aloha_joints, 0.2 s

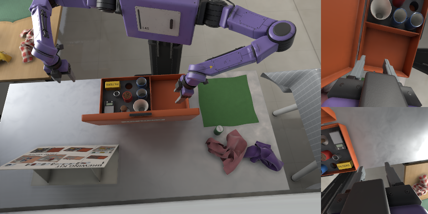R joints 138 90 45 118 -52 -112 50, 410 -402 212, 0 0 -100, 26 -97 0, 59. L joints 122 61 45 136 -74 -57 9, 370 143 146, 9 -31 -95, -97 -26 -1, 53. Torso joints 838. Base. Camera 858 156 1111, -39 -8 -92, -18 98 -1
[2.127, 1.061, 0.786, 2.379, -1.296, -1.000, 0.159, 0.56, 2.405, 1.563, 0.785, 2.063, -0.901, -1.963, 0.881, 0.63, 0.838, 0.000, 0.000, 0.000]

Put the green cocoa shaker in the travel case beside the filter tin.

[2.205, 1.314, 0.701, 2.395, -1.240, -1.191, 0.011, 0.56, 2.405, 1.564, 0.785, 2.064, -0.901, -1.964, 0.882, 0.63, 0.838, 0.000, 0.000, 0.000]
